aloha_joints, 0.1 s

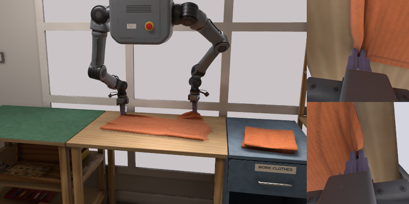R joints 57 37 -108 74 -42 -19 43, 439 -272 866, 8 -1 -100, 99 -15 8, 5. L joints 1 10 -8 72 -25 -65 -66, 415 247 827, 7 -1 -100, -99 15 -7, 4. Torso joints 752. Base. Camera -1789 -406 1478, 95 18 -24, 19 -98 0
[0.023, 0.180, -0.147, 1.248, -0.439, -1.134, -1.161, 0.05, 0.991, 0.639, -1.889, 1.290, -0.738, -0.326, 0.749, 0.06, 0.752, 0.000, 0.000, 0.000]

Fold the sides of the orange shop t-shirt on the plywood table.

[-0.020, 0.197, -0.153, 1.311, -0.429, -1.113, -1.152, 0.00, 1.004, 0.714, -1.884, 1.448, -0.744, -0.417, 0.789, 0.08, 0.752, 0.000, 0.000, 0.000]
